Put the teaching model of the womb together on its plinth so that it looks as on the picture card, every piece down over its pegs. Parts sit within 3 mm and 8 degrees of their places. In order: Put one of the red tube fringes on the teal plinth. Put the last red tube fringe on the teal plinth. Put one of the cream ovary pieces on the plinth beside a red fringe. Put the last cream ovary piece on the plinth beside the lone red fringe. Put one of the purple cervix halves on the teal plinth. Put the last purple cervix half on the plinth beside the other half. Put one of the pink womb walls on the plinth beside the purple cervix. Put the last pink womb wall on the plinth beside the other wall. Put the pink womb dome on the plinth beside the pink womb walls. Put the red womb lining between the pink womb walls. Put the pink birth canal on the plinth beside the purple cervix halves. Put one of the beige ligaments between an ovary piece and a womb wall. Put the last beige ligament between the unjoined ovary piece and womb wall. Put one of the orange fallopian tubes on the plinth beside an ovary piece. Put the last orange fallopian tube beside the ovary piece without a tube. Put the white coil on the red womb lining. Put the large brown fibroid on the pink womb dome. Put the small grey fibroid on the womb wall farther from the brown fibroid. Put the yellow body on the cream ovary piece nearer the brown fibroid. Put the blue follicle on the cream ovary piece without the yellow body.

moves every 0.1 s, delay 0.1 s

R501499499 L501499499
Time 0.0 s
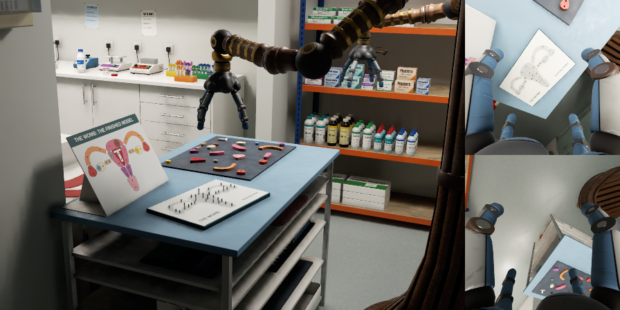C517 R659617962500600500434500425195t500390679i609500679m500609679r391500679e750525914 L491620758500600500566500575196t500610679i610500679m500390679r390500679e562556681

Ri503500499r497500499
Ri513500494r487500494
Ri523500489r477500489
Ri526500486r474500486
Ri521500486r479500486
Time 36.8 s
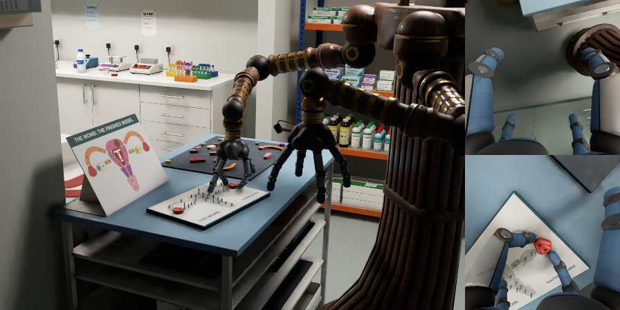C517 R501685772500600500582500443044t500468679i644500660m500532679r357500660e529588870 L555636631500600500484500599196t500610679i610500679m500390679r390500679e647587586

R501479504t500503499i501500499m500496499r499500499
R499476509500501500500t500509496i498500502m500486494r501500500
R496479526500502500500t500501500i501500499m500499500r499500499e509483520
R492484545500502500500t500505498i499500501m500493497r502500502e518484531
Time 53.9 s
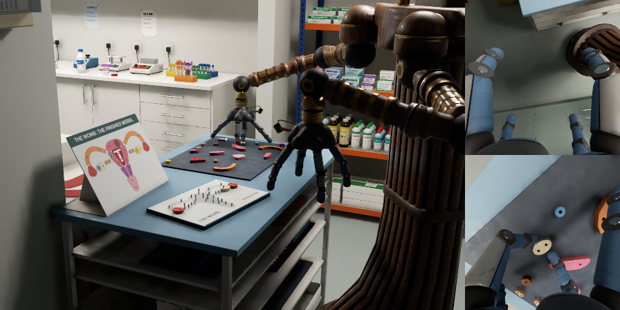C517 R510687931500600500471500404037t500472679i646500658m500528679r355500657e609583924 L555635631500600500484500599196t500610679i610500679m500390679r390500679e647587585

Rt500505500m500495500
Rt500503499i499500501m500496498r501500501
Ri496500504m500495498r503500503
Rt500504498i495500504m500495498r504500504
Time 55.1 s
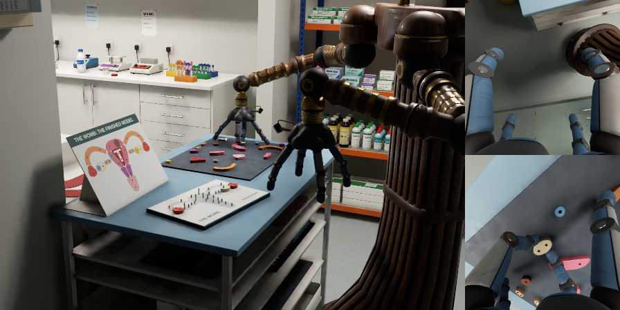C517 R510685931500600500471500404026t500477679i634500668m500523679r367500668e609580924 L555635631500600500484500599196t500610679i610500679m500390679r390500679e647587585

R497474480500497500500i501500499r505500503
R493479462500494500500
R489486447500491500500i496500503r503500501e486490499
R487492440500490500500e479494497
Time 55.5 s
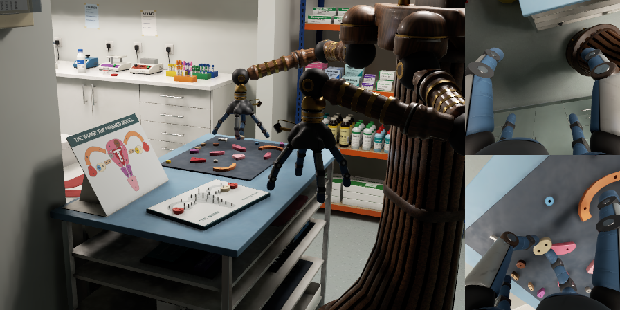C517 R508676919500600500478500403026t500477679i635500667m500523679r373500671e607575924 L556635631500600500484500599196t500610679i610500679m500390679r390500679e647588585

R487496437500490500500e474499495
R486498437499490500500e470503493
R487499437499489500500e469505492
R487499437499489500500e465503490
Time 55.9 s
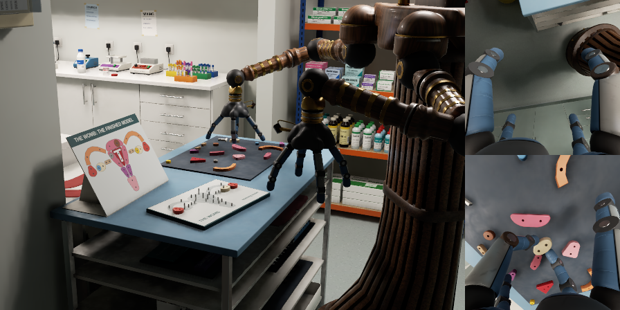C517 R501675891500600500493500400026t500477679i631500670m500523679r375500672e595575922 L555635631500600500484500599196t500610679i610500679m500390679r390500679e647587586

R488500437499490500500e463503488
R487499438500490500500
R487499438500489500500
R487499437499489500500e457506479
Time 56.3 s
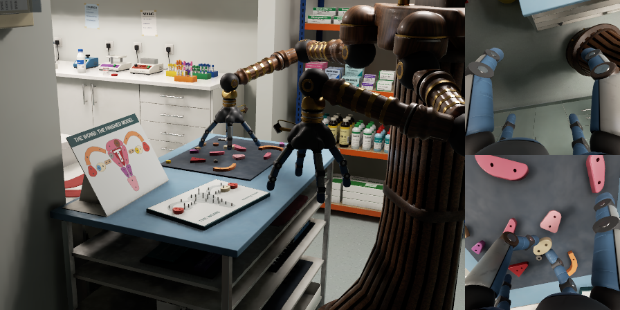C517 R495675864500600501510501400026t500477679i631500670m500523679r375500672e578577916 L555635631500600500484500599196t500610679i610500679m500390679r390500679e647587586

R487499437499490500500e457504477
R487499438499490500500e456506473
R487499438499489500500e456506470
R487499438500489501500e456507466
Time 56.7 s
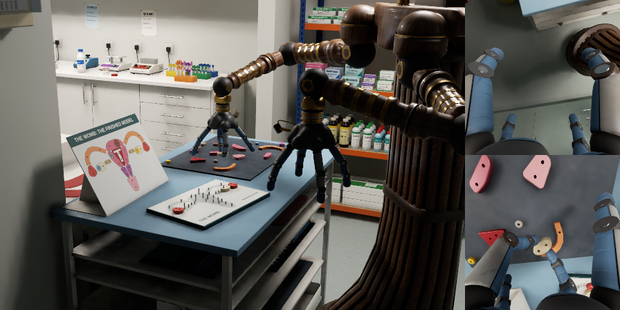C517 R488675836501600500526500403026t500477679i631500670m500523679r375500672e558578904 L555635631500600500484500599196t500610679i610500679m500390679r390500679e647587586

R488499438500490501500e457506463
R488499438499490501500e458504460
R487499438499490501500
R487498438499489500500
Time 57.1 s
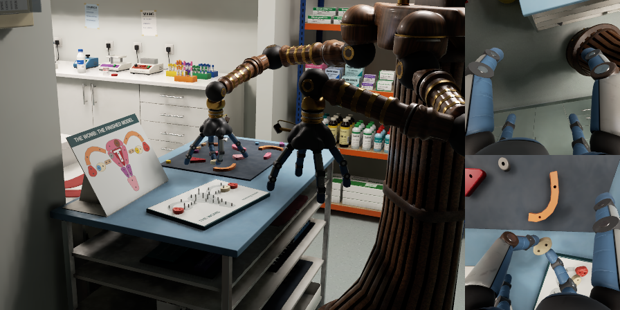C517 R482675808500600500541500409026t500477679i631500670m500523679r375500672e540580887 L555636631500600500484500599196t500610679i610500679m500390679r390500679e647587585

R487499438500489500500
R487499438500490501500e466503448
R487499438499490501500e469502446
R487499439499490501500e473501446
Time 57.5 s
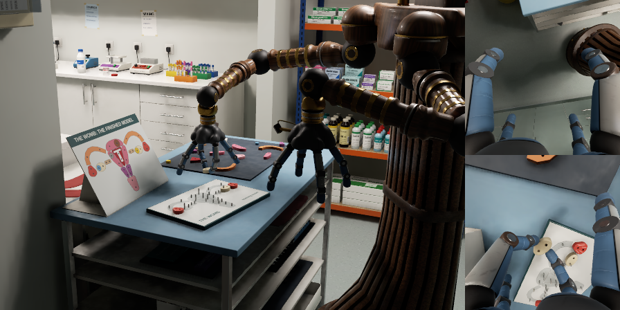C517 R476675780501600500555500416026t500477679i631500670m500523679r375500672e525582865 L555635631500600500484500599196t500610679i610500679m500390679r390500679e647587586

R487499439499490501500
R487498438499489501500
R487499439499489501500e483504439
R487500439499490501500e486501436
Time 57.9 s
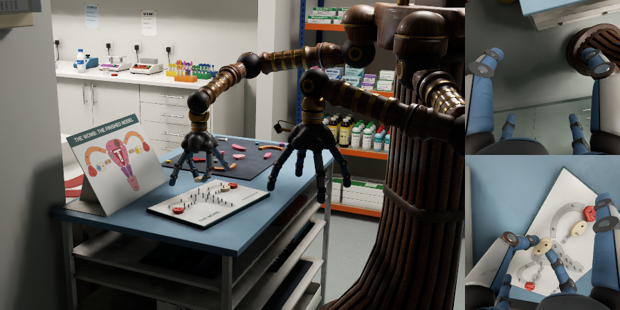C517 R469675752501600500568499427026t500477679i631500670m500523679r375500672e516583839 L555636631500600500484500599196t500610679i610500679m500390679r390500679e647587585

R487500440499490502500e490502436
R488502442499490502500e495505437
R489504448499491501500e499505439
R492506464499494501500
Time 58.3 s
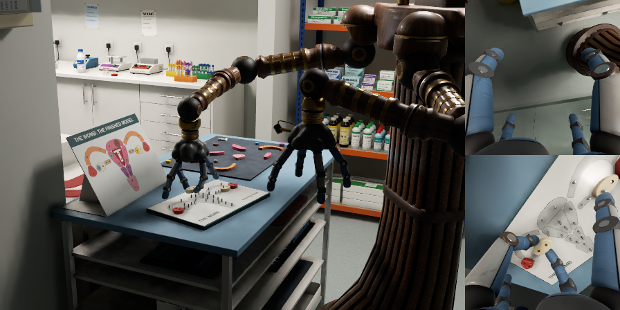C517 R463676725501600500579499438026t500477679i631500670m500523679r375500672e513584812 L555636630500600500484500599196t500610679i610500679m500390679r390500679e647587585

R495506480499497502500
R498504494
hold
hold
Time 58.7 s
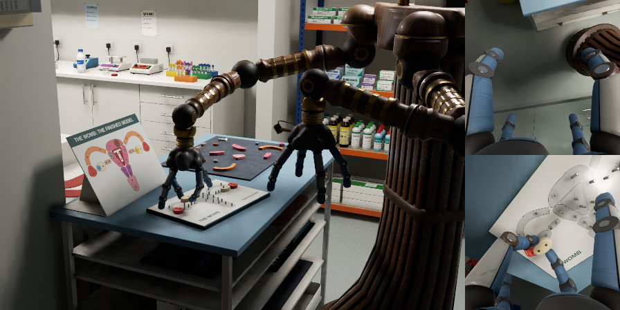C517 R461678717500600500581500442026t500477679i631500670m500523679r375500672e514585805 L555636631500600500484500599196t500610679i610500679m500390679r390500679e647587585

hold
hold
hold
R500499502500499500500
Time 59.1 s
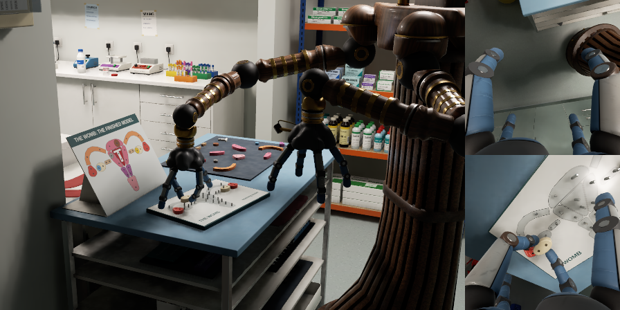C517 R461678717500600499581500442026t500477679i631500670m500523679r375500672e514585806 L556636631500600500484500599196t500610679i610500679m500390679r390500679e647587586

hold
R501499502500500500500
hold
hold
R502500502
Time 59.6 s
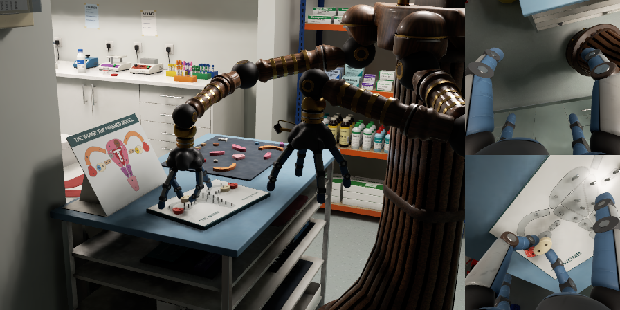C517 R461678717500600500581500442026t500477679i631500670m500523679r375500672e514585806 L555636631500600500484500599196t500610679i610500679m500390679r390500679e647587586

hold
Rt500505498i501500499m500495498r500500501
R501499501500499500500
R501502501
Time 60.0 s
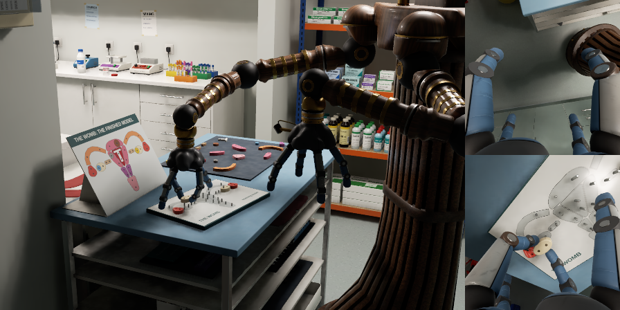C517 R461679717500600500582500443026t500477679i631500669m500523679r374500672e514586806 L555636631500600500484500599196t500610679i610500679m500390679r390500679e647587586

R502505501i498500501m500494497
R502507501
R501507501t500504498i497500501r499500499
R501508501
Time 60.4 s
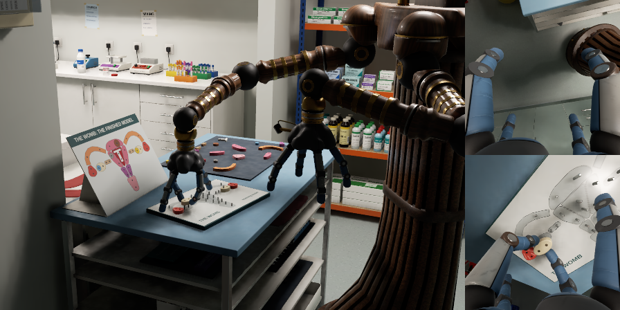C517 R462682717500600500582500443026t500478679i629500670m500523679r375500672e514587805 L555636631500600500484500599196t500610679i610500679m500390679r390500679e647587586

R501507501i498500501r498500499
R501506501
R501505501
R501503501i499500501r502500501
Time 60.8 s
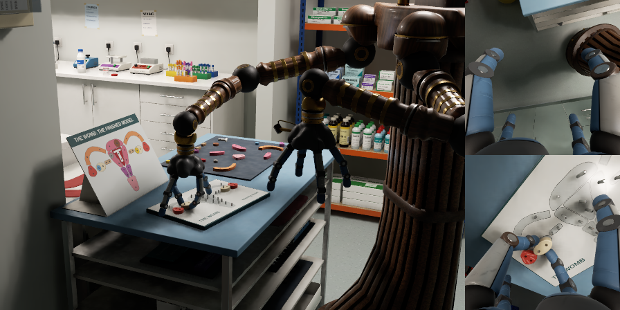C517 R462685717500600500582500443026t500477679i627500671m500523679r372500671e514589805 L555636631500600500484500599196t500610679i610500679m500390679r390500679e647587586

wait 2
Rt500503498m500495498
Rt500501499m500498499r499500500
Rt500499500m500501500
Rt500499500m500502500
Rt500498500m500502500
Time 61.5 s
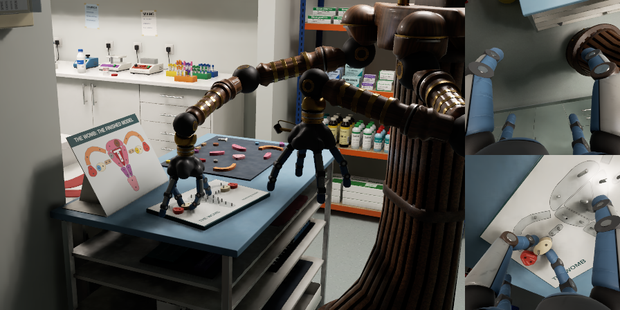C517 R462685717500600500582500443029t500476679i626500672m500524679r373500672e515590804 L555636631500600500484500599196t500610679i610500679m500390679r390500679e647587586

Rt500498500m500503500
Rt500497500m500503500
Ri510500494m500503500r491500494
hold
hold
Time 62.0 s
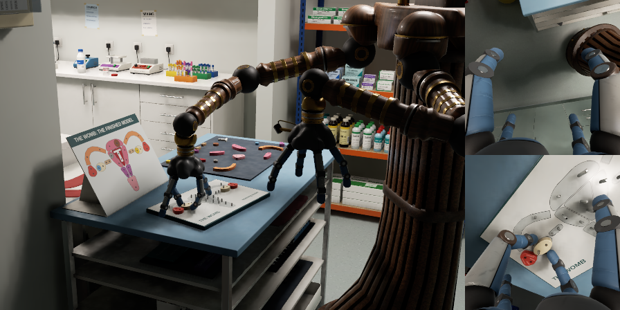C517 R462685717500600500582500443035t500473679i633500668m500528679r369500669e515590804 L555636631500600500484500599196t500610679i610500679m500390679r390500679e647587586

R501498502i502500498
R501492502i503500498r499500499
R501485501t500497500i505500496m500502500r495500496
R501478503500501500500t500494500i505500496m500506500r492500494e497487500
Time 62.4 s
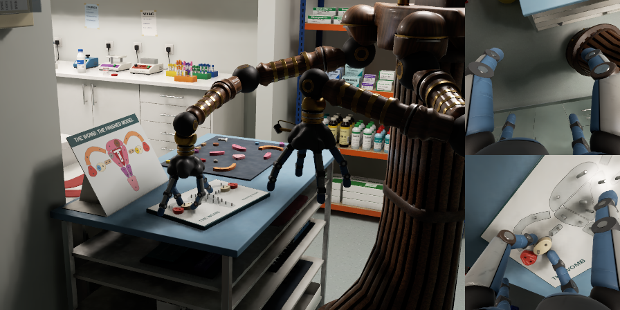C517 R462683717500600500582500443036t500472679i635500667m500528679r365500666e514588805 L555636631500600500484500599196t500610679i610500679m500390679r390500679e647587586

R502475508500503500500i505500496r492500493
R505478526500510500500i505500496r494500495
R508483545500517500500
R509490558500522500500i505500496r498500498e501496553
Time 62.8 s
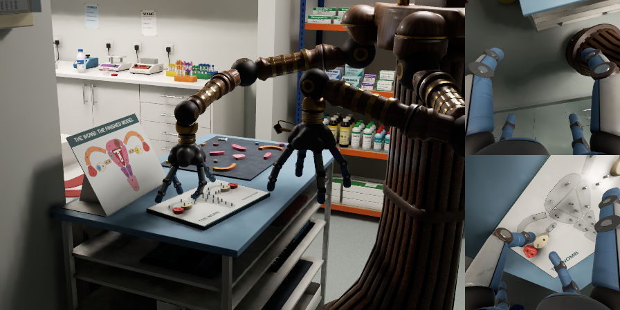C517 R463674725499600500575501434047t500467679i641500662m500534679r355500659e513583819 L555636630500600500484500599196t500610679i610500679m500390679r390500679e647587585

R510495563500525499500i504500496e505496556
R511498564500526499500r499500499e509499556
R511500564500525499500i504500496r496500496e513503555
R511500564500525499500e516503553
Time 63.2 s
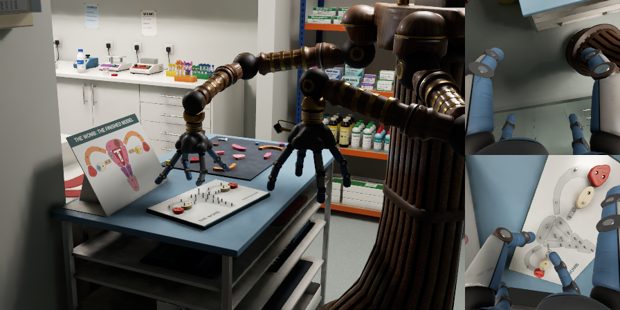C517 R467672751499600500546501411048t500467679i642500661m500534679r357500660e517582846 L555635631500600500484500599196t500610679i610500679m500390679r390500679e647587586

R511500564500526498500r496500497e519503551
R510500565500526498500e522502550
R510500565500525499500r498500498e525502549
R508500565500526499500e527502546
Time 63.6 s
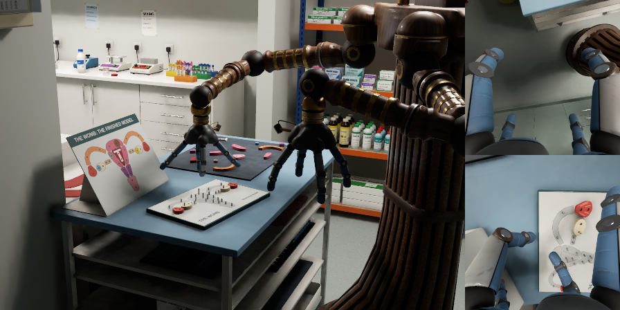C517 R472672779499600499508499400048t500467679i643500661m500534679r354500657e528582870 L556636631500600500484500599196t500610679i610500679m500390679r390500679e647588586

R506500565501526499500e528501542
R503500565501527499500e529502538
R500500565500527499500e529501535
R498500564500527499500e528500531
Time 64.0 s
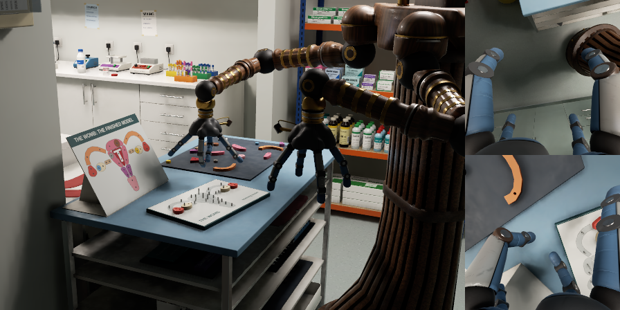C517 R474672808500600500467499406048t500467679i643500661m500534679r354500657e542583889 L556635631500600500484500599196t500610679i610500679m500390679r390500679e647587586

R496500563501528500500e526502526
R493499562501528500500e524502522
R491500562500528500500e521501518
R488499561500528500500e517500514
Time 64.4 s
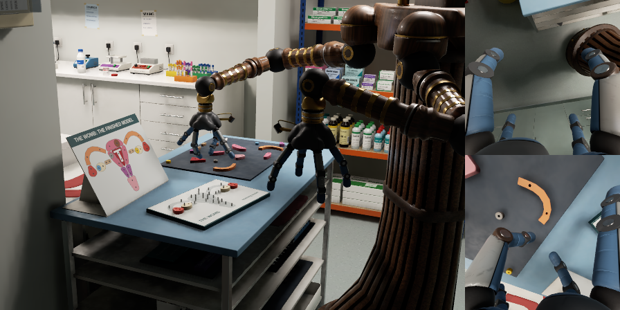C517 R471672835500600500431500428048t500467679i643500661m500534679r354500657e554583900 L555635631500600500484500599196t500610679i610500679m500390679r390500679e647587586

R486499560501528500500e514503510
R485500559501528500500e510501507
R485500559501527500500e506501504
R485500559501527500500e504503502
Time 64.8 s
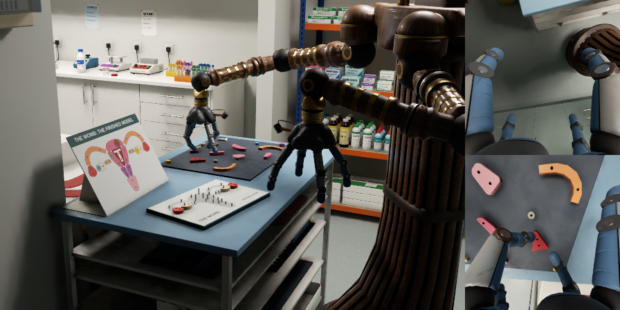C517 R465672862500600499407500464048t500467679i643500661m500534679r354500657e560584904 L555635631500600500484500599196t500610679i610500679m500390679r390500679e647587586

R485501558501528501500e500502500
R486503556501527501500e498502498
R488506550501523501500e496504496
R491510534501516501500
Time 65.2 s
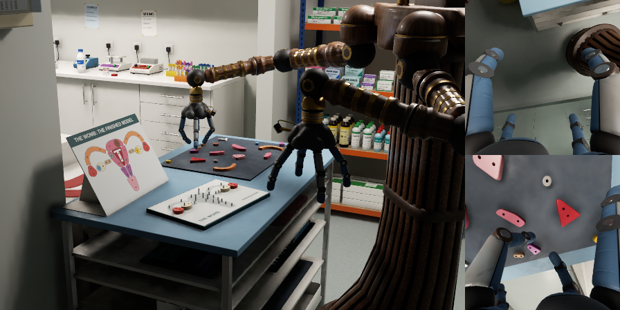C517 R458674888501600499400501505048t500467679i643500661m500534679r354500657e560585904 L555635631500600500484500599196t500610679i610500679m500390679r390500679e647587586

R495510517501509501500
R499506506
hold
R501499499
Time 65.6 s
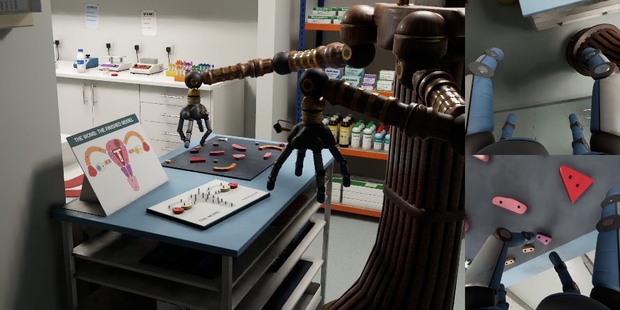C517 R456678895500600499402500517048t500467679i643500661m500534679r354500657e559587903 L555635631500600500484500599196t500610679i610500679m500390679r390500679e647587586

hold
hold
hold
R501499499
R501499498
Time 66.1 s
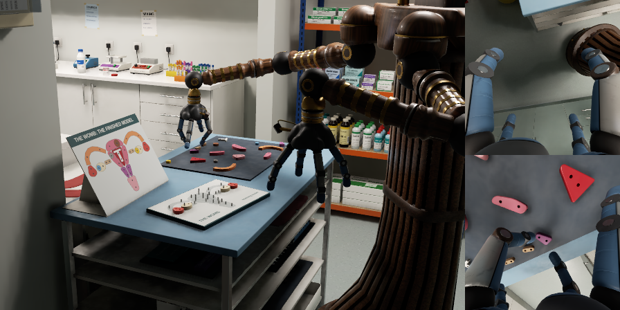C517 R456678895500600500401500517048t500467679i643500661m500534679r354500657e559587903 L555635631500600500484500599196t500610679i610500679m500390679r390500679e647587586

hold
hold
hold
R500504501
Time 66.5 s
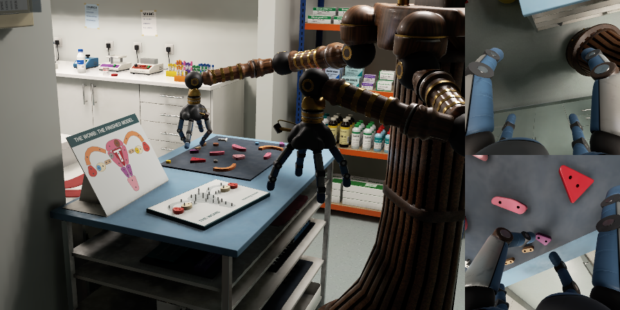C517 R456678895500600500401500517048t500467679i643500661m500534679r354500657e559587903 L555635631500600500484500599196t500610679i610500679m500390679r390500679e647587586

R500511501500499500500
R500516501500498500500
R500518501
R501515500
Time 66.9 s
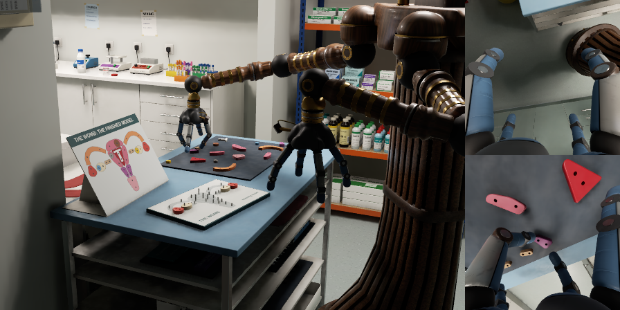C517 R456684895500600500401500515048t500467679i643500661m500534679r354500657e558591901 L555635631500600500484500599196t500610679i610500679m500390679r390500679e647587586

R502509499e496503496
R501503499
hold
hold
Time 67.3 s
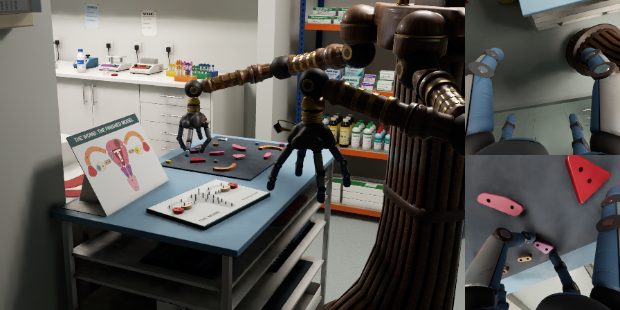C517 R456687895500600500401500515048t500467679i643500661m500534679r354500657e557592900 L555635631500600500484500599196t500610679i610500679m500390679r390500679e647587586

Rt500503500i503500497m500497500
Rt500505500m500495500
Rt500505500m500495500
Rt500501499m500498499r501500501
Rt500503499i502500498m500495498r505500504
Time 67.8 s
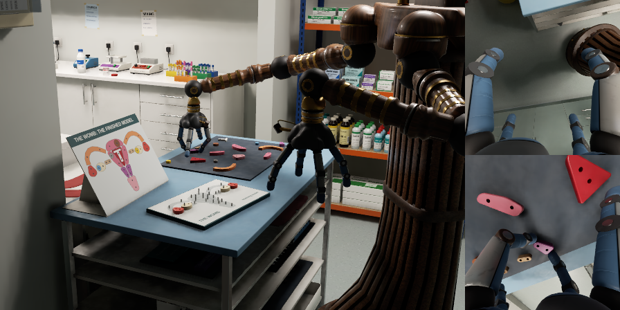C517 R456687895500600500401500515039t500471679i642500661m500530679r354500657e557592900 L555635631500600500484500599196t500610679i610500679m500390679r390500679e647587586

Ri499500500r507500506
Ri499500501r508500506
Rr508500506
Ri501500499
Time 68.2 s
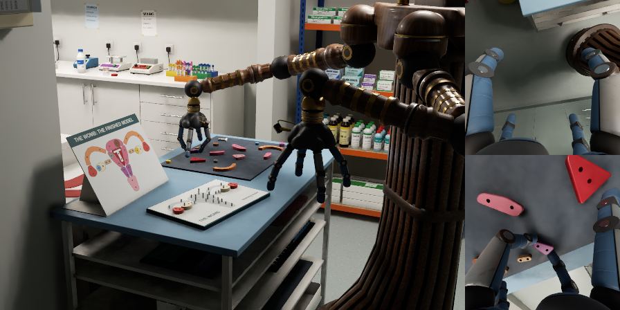C517 R456687895500600500401500515037t500472679i638500665m500528678r362500664e557592900 L555635631500600500484500599196t500610679i610500679m500390679r390500679e647587586

Rr504500503
hold
R501498500t500503498i498500502m500496498r502500502
R501492500t500504498i495500503m500495498r504500503
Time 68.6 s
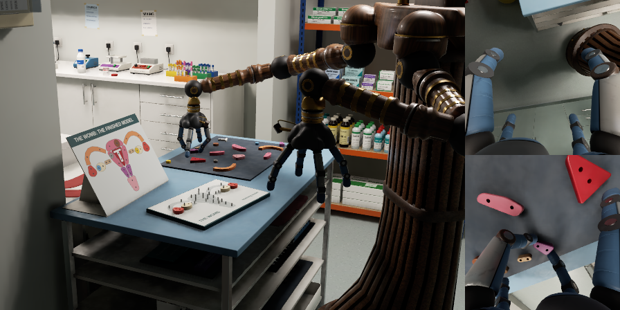C517 R456687895500600500401500515037t500472678i638500664m500528678r366500667e557592900 L555635631500600500484500599196t500610679i610500679m500390679r390500679e647587586

R502484498r505500503
R503477490500501500500i496500503r503500502
R505475480500502500500i493500504r503500502
R509479463500504500500r504500502e500490503
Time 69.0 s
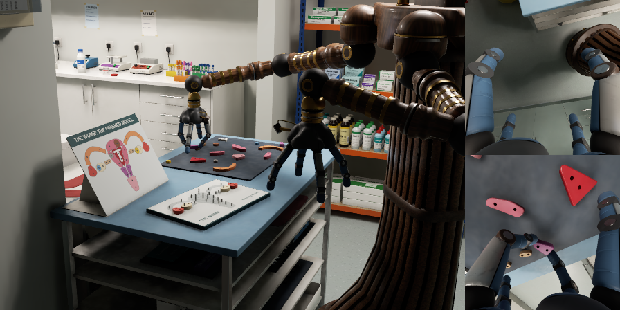C517 R457679891500600500401500517036t500472678i632500669m500528678r371500670e559588903 L555635631500600500484500599196t500610679i610500679m500390679r390500679e647587586

R511486448500505500500i496500502r503500501e497493500
R512493439500505500500i498500501r502500501e494499496
R513497437499506499500e491504492
R513499437499506499500e488506489
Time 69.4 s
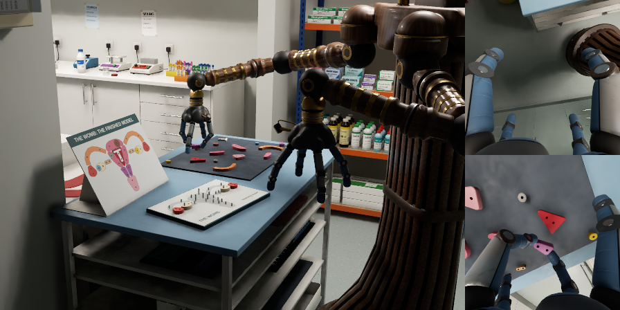C517 R461675866499600501403499525036t500472678i626500671m500528678r374500672e558587902 L555635631500600500484500599196t500610679i610500679m500390679r390500679e647587586

R513500437499506499500e486507487
R514500437499506500500e483507485
R513499438500506500500e482506483
R513499438500506500500e479507479
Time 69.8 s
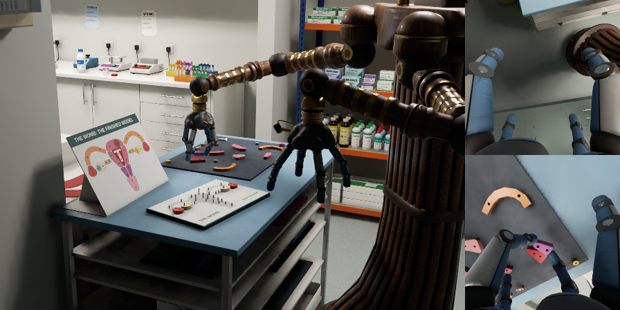C517 R467675838499600501406499535036t500472678i626500672m500528678r374500672e552589897 L555635631500600500484500599196t500610679i610500679m500390679r390500679e647587585

R513499438499506500500e478507477
R513499438499506499500e477508474
R513499438499506499500e476508471
R513500437499506500500e476508469
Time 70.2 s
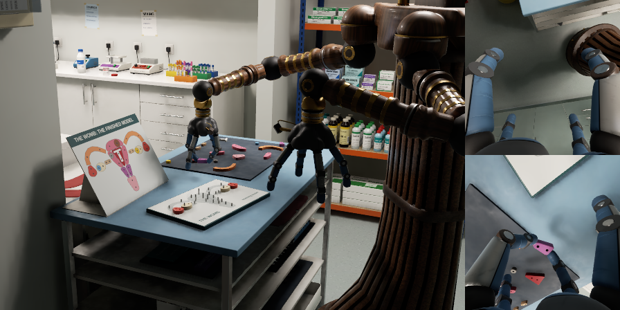C517 R472675810500600500410500544036t500472678i626500672m500528678r374500672e542592886 L555635631500600500484500599196t500610679i610500679m500390679r390500679e647587586

R513500438499506500500e475507466
R513499438500506500500
R513499439500506500500
R513499438499505500500e478508458
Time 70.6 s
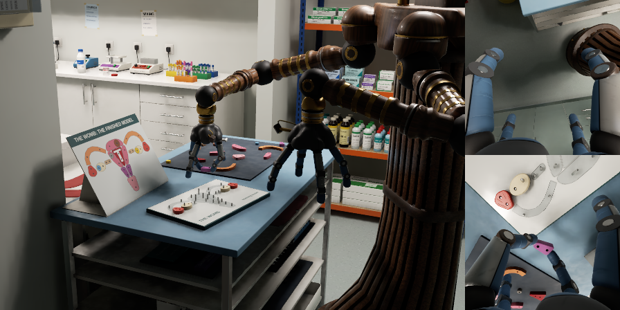C517 R477675782500600501415500552036t500472678i626500672m500528678r374500672e531595870 L555635631500600500484500599196t500610679i610500679m500390679r390500679e647587586

R513499439499505501500e478505455
R513499439499506501500e480505453
R513500439499506500500e482506451
R513501439499506500500e484506448
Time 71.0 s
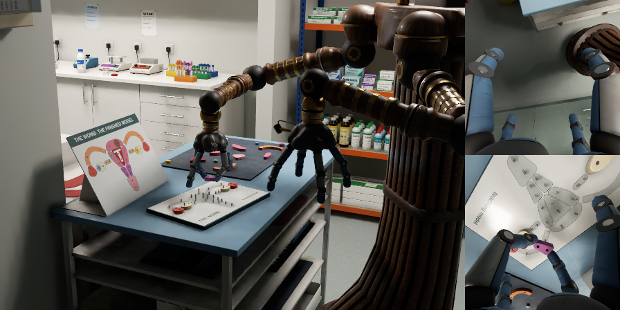C517 R482675754500600501420500560036t500472678i626500672m500528678r374500672e522597850 L556636631500600500484500599196t500610679i610500679m500390679r390500679e647587586

R512502442499506501500e487506449
R510504451499505501500e492506457
R509508462499503501500e495505464
R506511480e499507479
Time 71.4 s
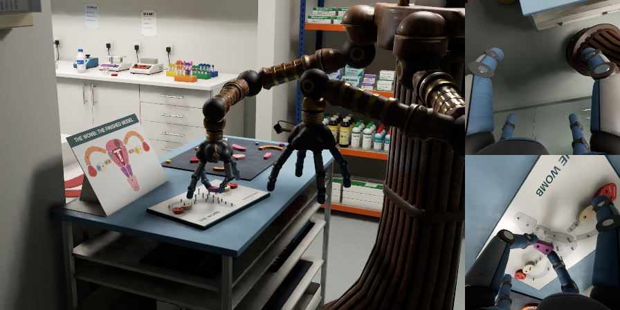C517 R486677731500600501425500566036t500472678i626500672m500528678r374500672e518599831 L555636630500600500484500599196t500610679i610500679m500390679r390500679e647587585

R502511495
R500507502499501500500
hold
hold
